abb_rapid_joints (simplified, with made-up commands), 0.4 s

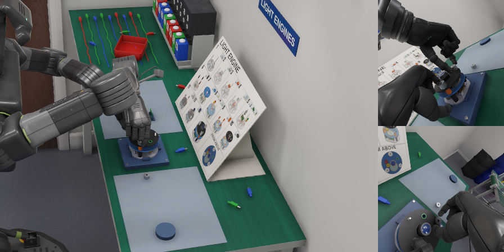R joints 127 5 -115 94 104 -102 160, 464 -57 87, 0 0 -100, 17 -99 0, 11, tips 15 28 124, 15 66 126, 6 43 74, -10 40 66, -21 39 60. L joints 52 45 -53 131 35 -46 30, 463 25 61, 36 -40 -84, -56 63 -54, 29, tips 15 -16 124, 15 -77 125, 6 -44 74, -10 -40 66, -21 -39 60. Torso joints 178. Base. Camera 163 -1469 1246, 24 76 -60, 97 -25 8
T_ROB_R: MoveAbsJ [126.8,4.7,-115.0,94.4,104.2,-102.3,159.6], v10, fine, tool0;
T_ROB_R: g_MoveTo 11.4;
T_ROB_R: Set_thumb [15.5,28.1,124.4];
T_ROB_R: Set_index [15.2,65.9,125.8];
T_ROB_R: Set_middle [6.4,43.1,73.9];
T_ROB_R: Set_ring [-10.3,40.3,65.7];
T_ROB_R: Set_little [-21.2,39.1,59.6];
T_ROB_L: MoveAbsJ [52.5,44.9,-53.1,130.9,34.5,-46.0,30.3], v10, fine, tool0;
T_ROB_L: g_MoveTo 28.9;
T_ROB_L: Set_thumb [15.0,-16.4,124.3];
T_ROB_L: Set_index [14.6,-77.0,125.1];
T_ROB_L: Set_middle [6.2,-43.7,74.3];
T_ROB_L: Set_ring [-9.9,-40.4,65.9];
T_ROB_L: Set_little [-21.5,-39.0,59.6];
Set_torso [178.4];
Set_base [0.0,0.0,0.0];

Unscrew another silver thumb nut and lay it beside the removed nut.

T_ROB_R: MoveAbsJ [126.4,4.7,-115.3,94.4,103.8,-102.0,159.8], v20, fine, tool0;
T_ROB_R: g_MoveTo 6.5;
T_ROB_R: Set_thumb [14.4,33.1,124.4];
T_ROB_R: Set_index [15.2,59.9,125.8];
T_ROB_R: Set_middle [6.3,42.6,73.6];
T_ROB_R: Set_ring [-10.4,40.2,65.6];
T_ROB_R: Set_little [-21.6,38.8,59.8];
T_ROB_L: MoveAbsJ [52.6,44.8,-53.3,130.7,34.7,-46.3,30.3], v10, fine, tool0;
T_ROB_L: g_MoveTo 26.9;
T_ROB_L: Set_thumb [15.1,-16.6,124.3];
T_ROB_L: Set_index [14.9,-72.9,125.0];
T_ROB_L: Set_middle [6.2,-43.9,74.9];
T_ROB_L: Set_ring [-9.7,-39.6,65.8];
T_ROB_L: Set_little [-21.5,-39.6,59.3];
